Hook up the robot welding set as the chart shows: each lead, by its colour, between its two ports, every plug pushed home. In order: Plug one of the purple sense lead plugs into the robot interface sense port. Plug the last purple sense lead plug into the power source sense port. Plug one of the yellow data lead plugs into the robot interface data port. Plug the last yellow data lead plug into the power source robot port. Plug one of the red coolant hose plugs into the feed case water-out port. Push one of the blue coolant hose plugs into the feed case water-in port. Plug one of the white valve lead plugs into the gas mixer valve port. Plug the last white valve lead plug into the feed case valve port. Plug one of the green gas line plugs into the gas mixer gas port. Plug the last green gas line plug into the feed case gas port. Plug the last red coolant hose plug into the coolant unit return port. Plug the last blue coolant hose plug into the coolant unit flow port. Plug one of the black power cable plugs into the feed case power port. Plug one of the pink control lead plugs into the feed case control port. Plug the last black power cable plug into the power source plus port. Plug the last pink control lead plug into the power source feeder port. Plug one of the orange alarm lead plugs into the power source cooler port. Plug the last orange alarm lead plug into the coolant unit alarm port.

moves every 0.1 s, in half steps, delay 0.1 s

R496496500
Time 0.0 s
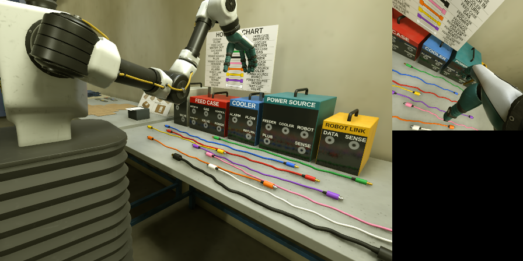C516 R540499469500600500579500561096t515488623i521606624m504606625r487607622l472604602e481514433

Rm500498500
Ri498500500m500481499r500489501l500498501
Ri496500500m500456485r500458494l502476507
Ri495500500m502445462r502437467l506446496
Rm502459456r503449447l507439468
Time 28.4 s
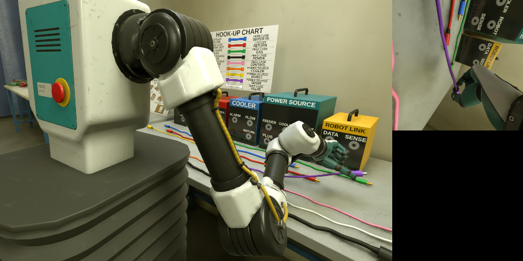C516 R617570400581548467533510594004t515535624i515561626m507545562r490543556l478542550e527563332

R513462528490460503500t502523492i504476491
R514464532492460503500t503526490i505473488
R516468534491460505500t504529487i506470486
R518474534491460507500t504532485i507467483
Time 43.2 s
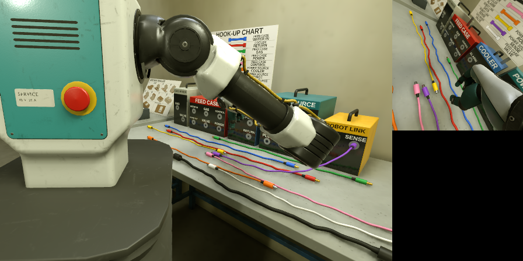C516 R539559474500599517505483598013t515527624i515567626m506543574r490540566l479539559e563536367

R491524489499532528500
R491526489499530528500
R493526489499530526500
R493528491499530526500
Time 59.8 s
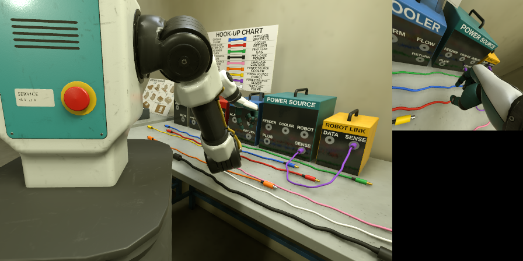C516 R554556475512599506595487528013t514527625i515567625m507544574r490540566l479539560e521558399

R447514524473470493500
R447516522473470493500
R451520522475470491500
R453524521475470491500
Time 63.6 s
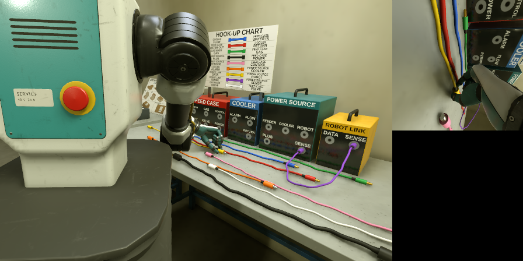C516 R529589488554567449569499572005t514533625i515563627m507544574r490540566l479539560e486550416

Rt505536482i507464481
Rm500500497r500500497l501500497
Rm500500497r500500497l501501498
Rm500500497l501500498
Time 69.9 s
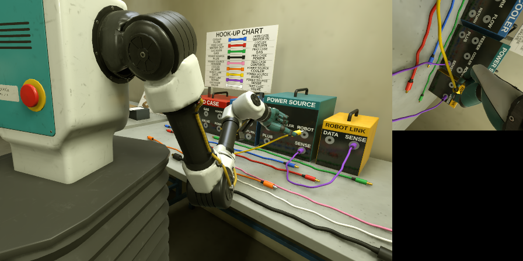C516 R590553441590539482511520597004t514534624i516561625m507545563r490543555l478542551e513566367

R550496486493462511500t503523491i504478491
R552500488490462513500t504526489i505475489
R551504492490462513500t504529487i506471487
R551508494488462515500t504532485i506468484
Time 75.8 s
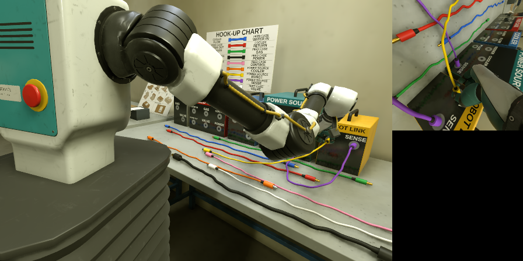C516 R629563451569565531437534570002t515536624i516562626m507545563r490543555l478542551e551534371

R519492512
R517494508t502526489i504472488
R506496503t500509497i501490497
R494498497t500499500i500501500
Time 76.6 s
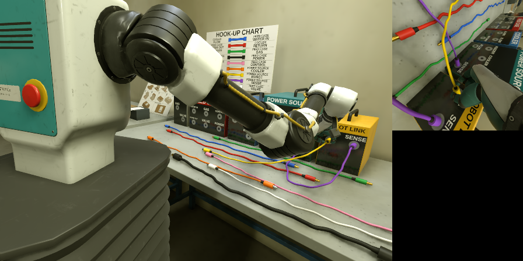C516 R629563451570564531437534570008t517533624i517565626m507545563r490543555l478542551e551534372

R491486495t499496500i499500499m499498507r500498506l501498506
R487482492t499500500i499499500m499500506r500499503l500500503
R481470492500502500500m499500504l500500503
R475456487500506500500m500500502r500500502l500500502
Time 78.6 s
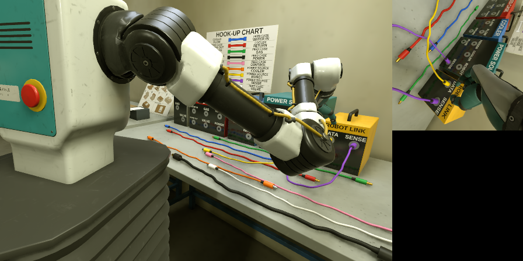C516 R618542440576564512458534584013t515528624i515567625m506543574r490540566l479540559e554536357

hold
hold
R494496501500502502500
R488496503502504504500
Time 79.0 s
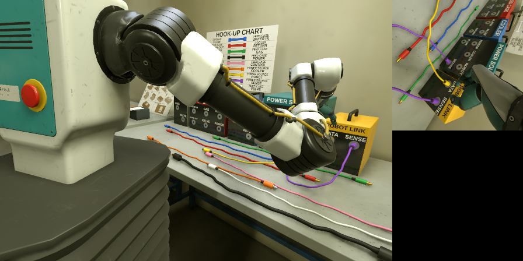C516 R618542439576564512458534584013t515528624i515567625m506543574r490540566l479540559e554536356

R481496504503508508500
R475498503503510510500
R477498503503510508500
R481498504503508506500
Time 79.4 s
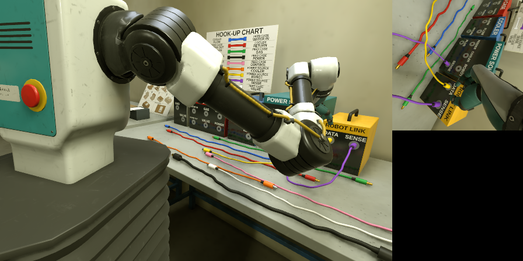C516 R614542440572568509460530587013t515528624i515567625m506543574r490540566l479540559e553536358

hold
hold
hold
B500501500
B504508499
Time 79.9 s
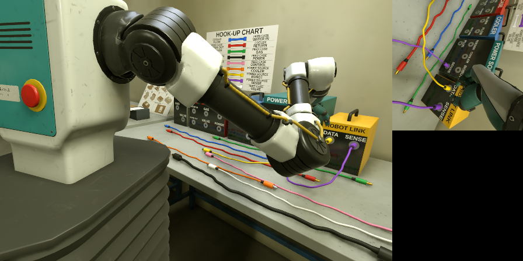C516 R613543441571570508462528588013t515528624i515567625m506543574r490540566l479540559e552537358

B510521499
B517535499
B522546500
B525552500
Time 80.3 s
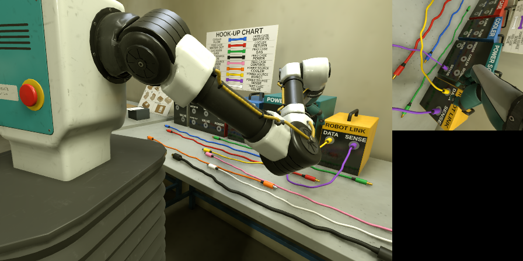C516 R608543445571570508462528588013t515528624i515567625m506543574r490540566l479540559e546537364

B525552500
B522546499
B516535499
B510521500
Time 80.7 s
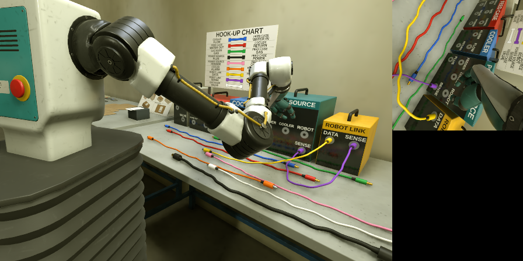C516 R591542464571570508463529588013t515528624i515567625m506543574r490540566l479540559e531537381

hold
hold
hold
hold
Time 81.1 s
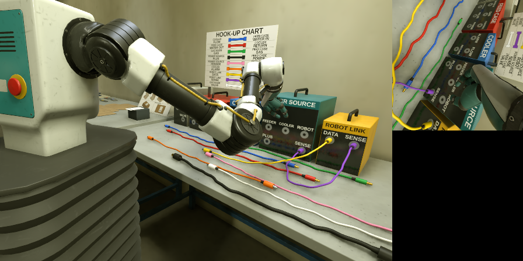C516 R588542466571570508463528588013t515528624i515567625m506543574r490540566l479540559e527537384

hold
hold
hold
hold
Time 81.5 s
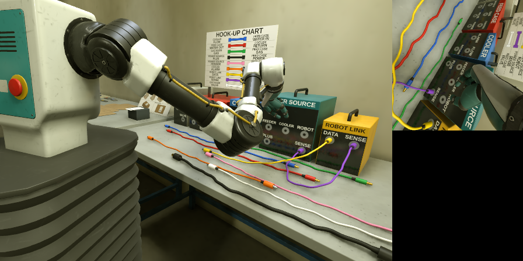C516 R587542467571570508462529588013t515528624i515567625m506543574r490540566l479540559e527537385

hold
hold
hold
R490496503502504504500
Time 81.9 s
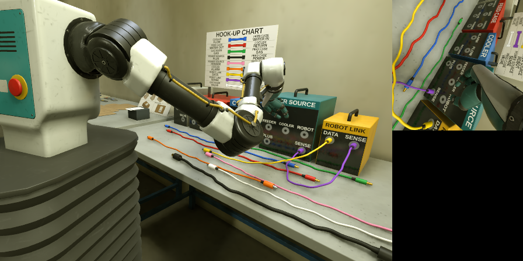C516 R588543466571570508462528588013t515528624i515567625m506543574r490540566l479540559e527537384

R479498504503508508500
R465500508506514515500
R454502511508520521500
R446504514511524527500
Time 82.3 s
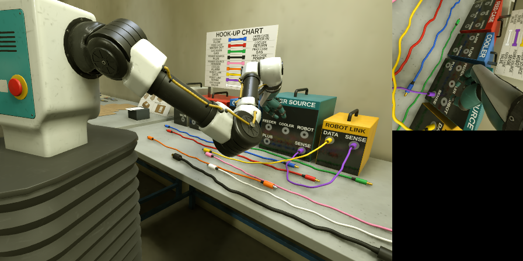C516 R585543467568573506465525590013t515528624i515567625m506543574r490540566l479540559e526538385

R444504514511526529500
R440506513511526529500
R442506513511526527500
R442508513511526529500
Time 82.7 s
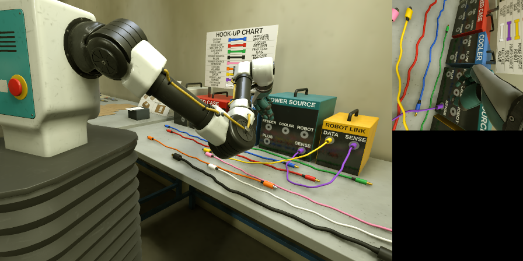C516 R574545470554584501478513597013t515528624i515567625m506543574r490540566l479540559e523541388

R442510511511528529500
R442512511511528529500
R444512512511526529500
R444514512511526529500
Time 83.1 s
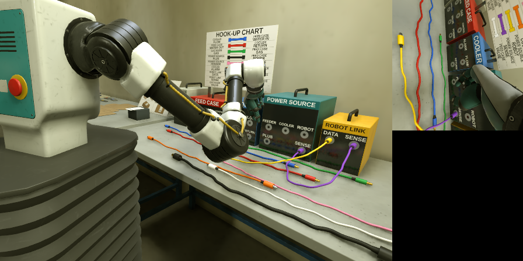C516 R562548472536593499494503600013t515528624i515567625m506543574r490540566l479540559e520545390

R444514512511526529500
R444516512511526529500
R446518512511526529500
R446520512511526529500
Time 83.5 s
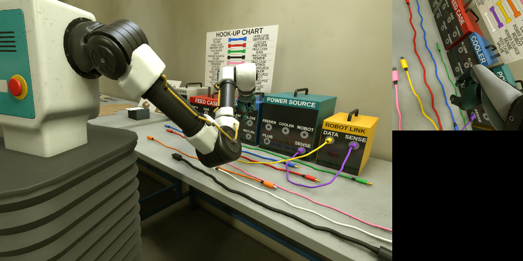C516 R551552475517599501512497599013t515528624i515567625m506543574r490540566l479540559e516549390

R446522510511526529500
R448524510511526529500
R451526508511526529500
R451530508511528529500
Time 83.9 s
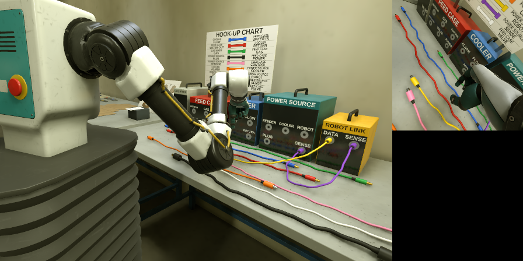C516 R541557477498600507530494595013t515528624i515567625m506543574r490540566l479540559e510554389

R453534508511528527500
R457540507511526527500
R461542505511526529500
R467548504509524527500
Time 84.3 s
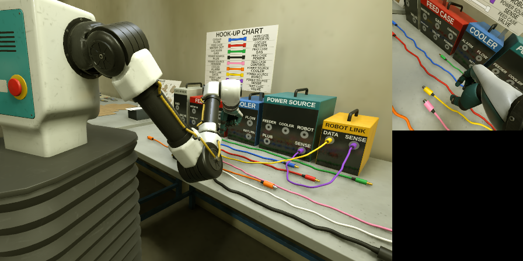C516 R532563479481597516548495588013t515528624i515567625m506543574r490540566l479540559e503559386

R475548503507522523500
R482542502506516517500
R490530501505510511500
R494514499
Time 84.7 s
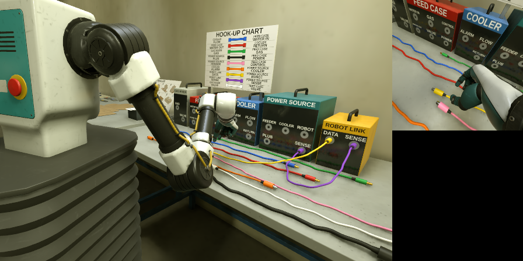C516 R526573480469592525561499580013t515528624i515567625m506543574r490540566l479540559e497563382

hold
R498498498500500500500
hold
hold
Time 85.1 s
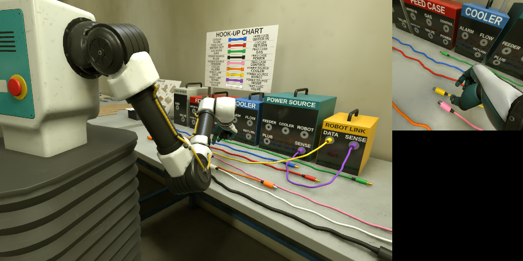C516 R526575480467591526562500578013t515528624i515567625m506543574r490540566l479540559e497564381

R496496500
R496498502
R491504505504502504500
R487512511507502509500
R476526517514504518500
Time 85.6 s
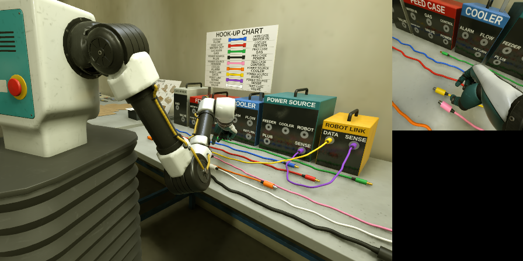C516 R525575481466590527562500578013t515528624i515567625m506543574r490540566l479540559e496564381

R471536523519506522500
R471542521518506520500
R478540516514504516500
R487534509
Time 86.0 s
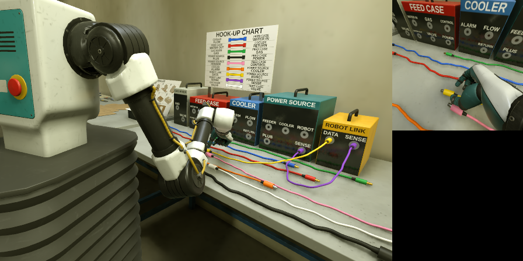C516 R521582485456582537565500576013t515528624i515567625m506543574r490540566l479540559e492566378

R494532503
R496524500
R498516500
hold
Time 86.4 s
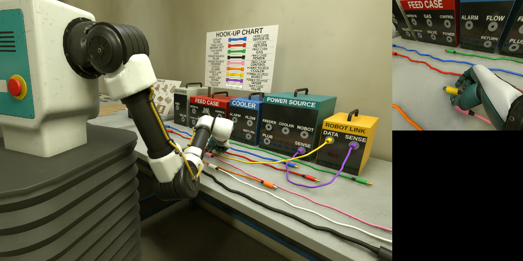C516 R519588486453579540565500576012t515528624i515567625m506543574r490540566l479540559e489568378

R498504500500502500500
Rt499507499i500493499m500500499r500500499l500500499
Rt500517495i502484495m500500497r500500497l500500498
Rt502528489i504473489l500500497
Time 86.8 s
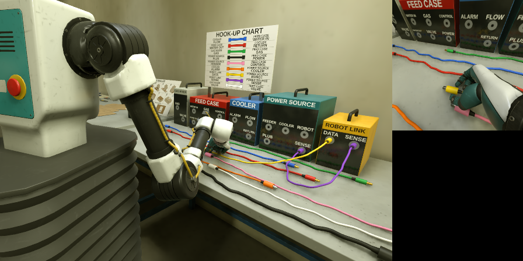C516 R519589486454579541566500575011t516529624i516566625m506543574r490540566l479540559e489568378

Rt502531486i505470486m500500497r500500497
Rm500500497r500500497l501501498
Rm500500497r500500497l501501498
Rt502530486m500500497r500500497l500501498
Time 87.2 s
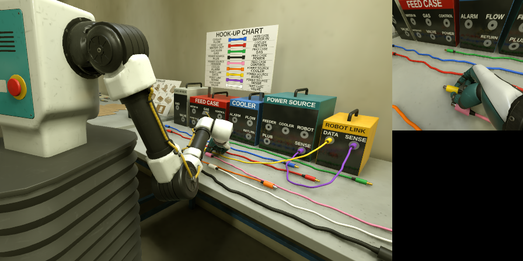C516 R519589486454579541566500575003t517534623i516560624m506543570r490540562l479540556e489568378

Ri505471485m500500497r500500497l500500498
hold
Rm500500497r500501498l500501498
R498500498
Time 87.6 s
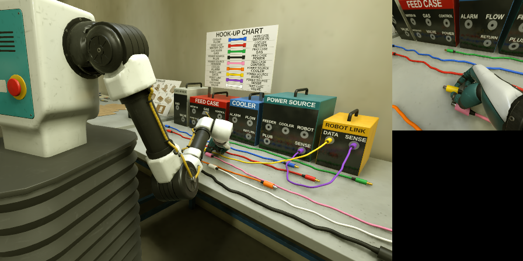C516 R519589486454579541566500575003t517534623i516560624m506543566r491540559l479541553e489568378

R498490498502500504500
R500478496505504509500m500501498r499501499l500500499
R505454495512510514500t502527488i505474488
R509438489516518518500t501519493i503481493r499501498l500501498
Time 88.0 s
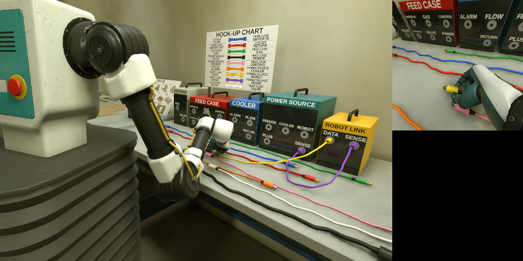C516 R519588486452577542566500575003t516534623i516560624m506544564r490541557l478542552e490567377

R514426486516526518500t500511496i502489496m500501499
R518426482514530518500r500501499l500500499
R527426479514534516500i502488496r500502500
R535430474512536514500
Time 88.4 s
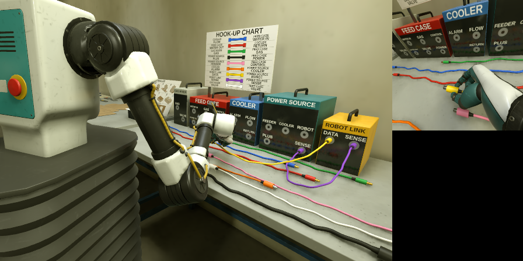C516 R522575484451567557577502564004t516534623i516561624m506545562r490542555l478542550e495565369

R544436469511538511500
R550442466507538511500t501513496i502486495l501500501
R559448463505540509500t502517494i503483493m500500501
R563452461503540506500t503520493i504480492
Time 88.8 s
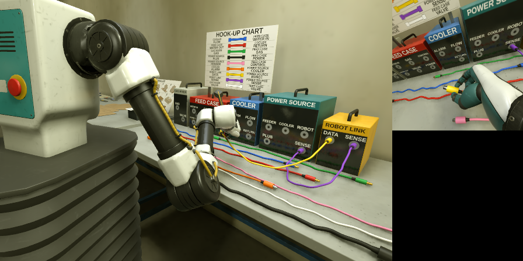C516 R531563479462558572590505543004t515534623i516561624m506545562r490543556l478542550e501561361

R569460460501540506500t503524491i504477490
R571468462499540506500t504527489i505474488
R575474463495542505500t504529486i502471484
R577480463493542505500t506525489i499474487
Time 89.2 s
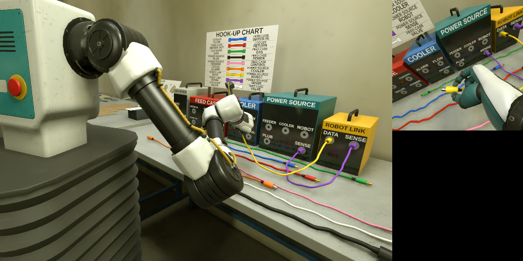C516 R545555472480556580598509518002t514536623i522560624m506545563r490544556l478542551e511552354

R579484465493540505500t507529486i505471486
R578488467491538505500i505472486
R580494469489538507500t506527488i504475488
R580496471487540507500t505521491i503479491m500500499
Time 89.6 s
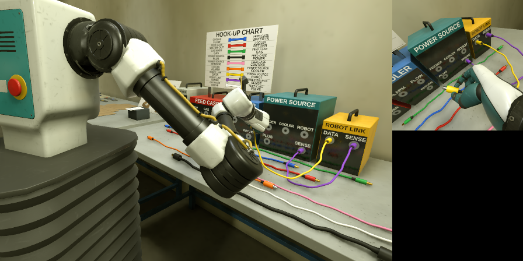C516 R561552465499559580599513491003t516535623i517560624m506545563r490544556l478542551e519544353

R581502475487540509500t505525489i504476489
R581504479487538509500t503528487i504473487
R583510484487536511500t504530485i503471485
R582514488484538512500t504532485i505469485m500500501
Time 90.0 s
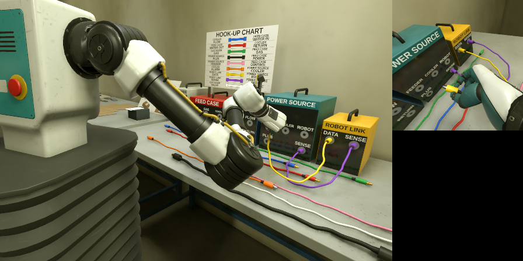C516 R578553460516566573592517465003t518535623i517560624m506545562r490544556l478542551e520545362

R581518495486538512500
R578520505486536512500i506470485
R573524515489530511500
R562522521491526509500
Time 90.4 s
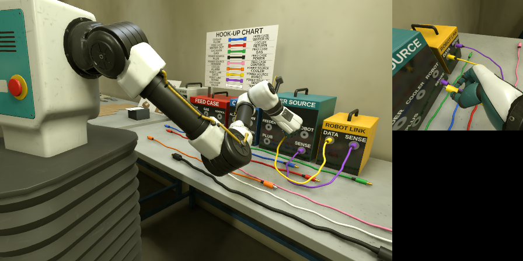C516 R595557458526574562580520443002t518535623i516560624m507545563r490544556l478542551e519547381

R544518521493518505500
R528510515496510502500
R513504508498504500500
Rt501525489i505476489m500500499
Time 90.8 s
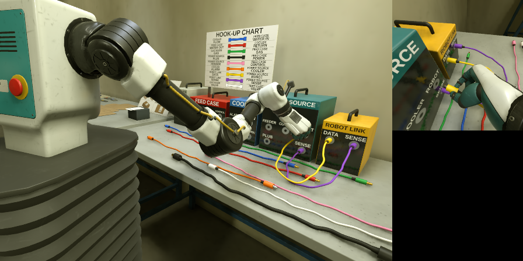C516 R605562461529579555570521432002t518535623i516560624m507545563r490544556l478542551e518544398

Rt500517494i503483494r500500499l500500499
Rt499513496i502487496
hold
Rt500515495l500500501
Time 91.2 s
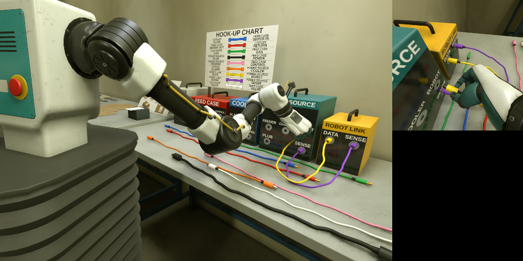C516 R606562462530579554570521432004t518534624i516560625m507545562r490543555l478542550e518543399

hold
R496496500
hold
hold
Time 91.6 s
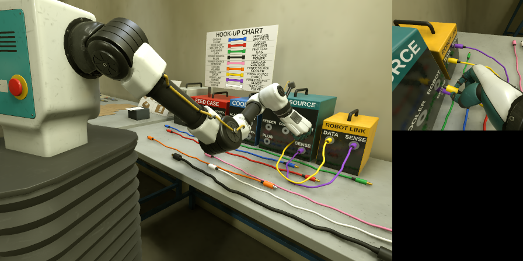C516 R606562462530578554570521432004t517534624i516560625m507545562r490543555l478542551e518544399

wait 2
R504494502498498502500
R509494507496494504500
R517492512493490507500
R520494515493488507500
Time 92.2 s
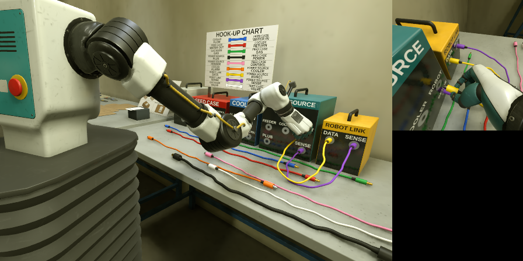C516 R607562463527580553571521433004t517534624i516561625m507545562r490543555l478542551e518542401

R518492514495492505500
R513496512498496502500
R507494509
R505494507
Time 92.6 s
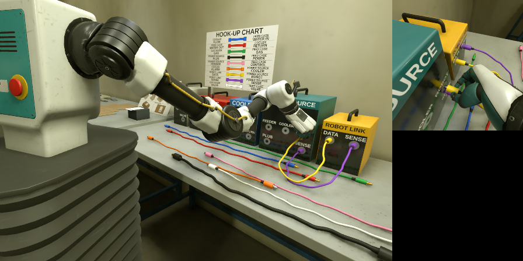C516 R611562466522582552574521436004t516534624i516561625m507545562r490543555l478542551e519537407

Rt502518494i503482493m500500501
Rt503521492i504478491
Rt504524490i505475489
Rt504528488i505472487
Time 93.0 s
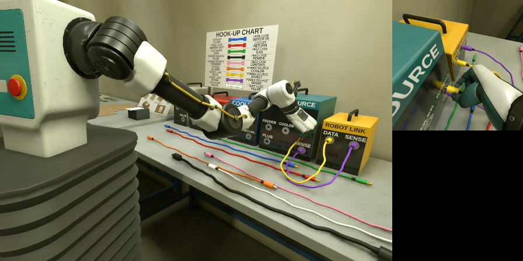C516 R611562466522583552574521436003t515535624i516560625m507545562r490543555l478542551e519536408

Rt505531485i506470484
R497496506t505532485i506468483
R499494512t505533484i506467482
R498492516i506468483
R502490520
R501492522
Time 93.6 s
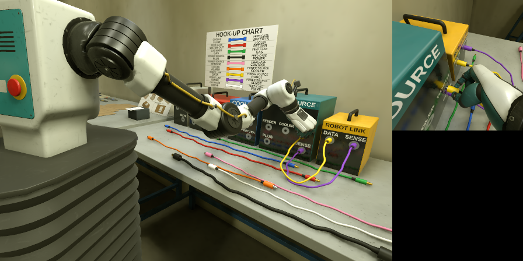C516 R611562466522583552573521435002t515536623i516560625m507545563r490543555l478542551e519535409

R501496522
R500504516t503524488i505473486
R498510514r500500501
Rt499495504i499504503m500499512r500497511l501497509
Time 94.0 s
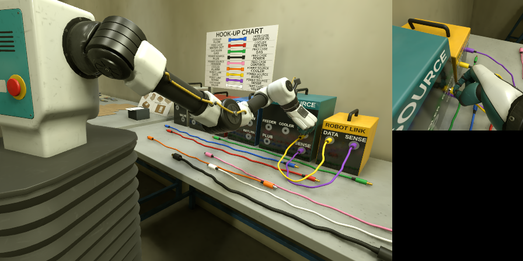C516 R613559468523582552574520435000t516545621i517553623m507545563r490543555l478542551e519533412

Rt500496504i499503503
Rt500498503i499502502
Rt500502501i500498501
Ri500497501
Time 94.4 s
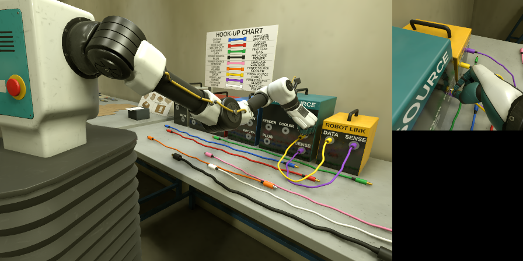C516 R613559469523582552574520436000t515541625i517555625m507544574r490540566l478539559e519532413

Ri500496500
Rt500508497i501491496m500500499r500500499l501500499
R498498502500500500500t501508497m500500498r500500498l501500498
Rm500500497
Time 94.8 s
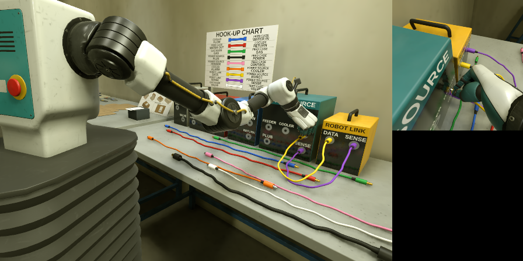C516 R613559469523582552574520436000t515542625i516555627m507544574r490540566l478539560e519532413

Rr500500498
Rl500501499
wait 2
R496498502t500502498i501495498
Rt500492500i500503499m500499501r500500502l500500501
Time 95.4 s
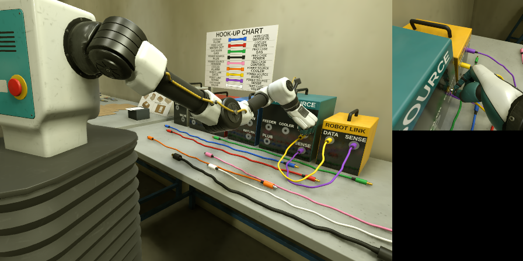C516 R613559469523582552574520436000t515544624i516556626m507544571r490540563l479540557e520532413

Rt500485501i499509500m500500502l500500502
Rt500484501i499510500r500500502l500499502
Rt500490500i499509500m500500502
Ri500504500r500500501
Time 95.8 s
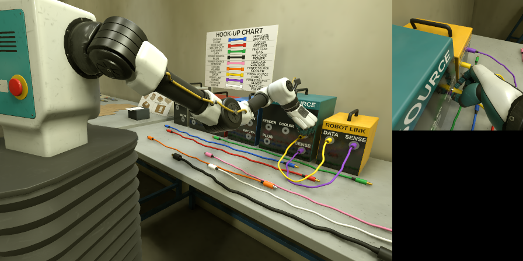C516 R613560469523582552574520436007t515531625i515563625m507544573r490540565l478540559e519532413

Ri500501500
hold
R496496498i500499500
hold
R489500491500502500500
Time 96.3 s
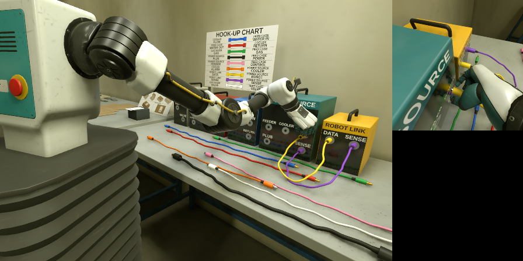C516 R613560469523582552574520436012t515527624i515566625m507544574r490540566l478539559e519532412

R482506484502504498500
R475512477502506498500
R471514476502508498500
R474514481502508500500
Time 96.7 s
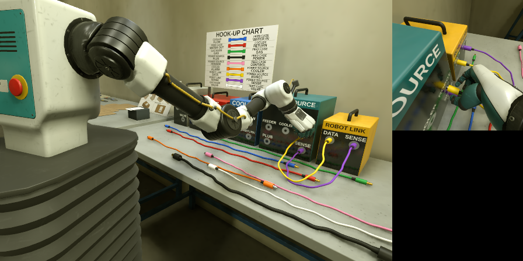C516 R610562466525582552572520434012t515527624i515566625m507544574r490540566l478539559e519536408

R482514486502506500500
R491508493
hold
hold
